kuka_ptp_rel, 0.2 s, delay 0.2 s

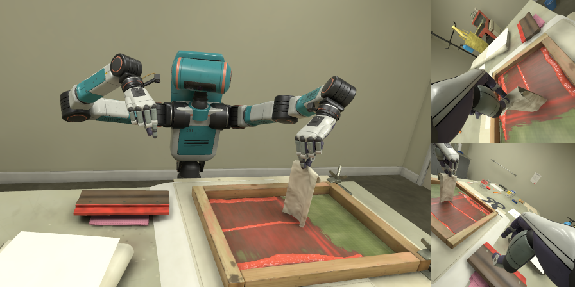R joints 121 63 -71 105 88 -76 37, 580 -239 207, 17 21 -96, 96 17 21, 21, tips 15 20 122, 15 75 123, 6 36 87, -9 31 78, -18 33 70. L joints 123 17 -80 24 110 -86 -62, 752 172 180, 19 8 -98, -35 94 1, 0, tips 16 -46 120, 17 -60 122, 7 -33 71, -8 -28 64, -17 -31 56. Torso joints 200. Camera 1465 -305 504, -90 26 -34, 25 96 10

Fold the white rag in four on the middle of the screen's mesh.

R: PTP_REL {A1 -0.51, A2 -0.30, A3 1.70, A4 -0.07, A5 -0.16, A6 -1.09, A7 0.03}
R: GRIP(20.7)
L: PTP_REL {A1 -1.26, A2 -0.27, A3 1.11, A4 2.34, A5 0.22, A6 2.82, A7 1.99}
SET_torso({t1 -3.1})
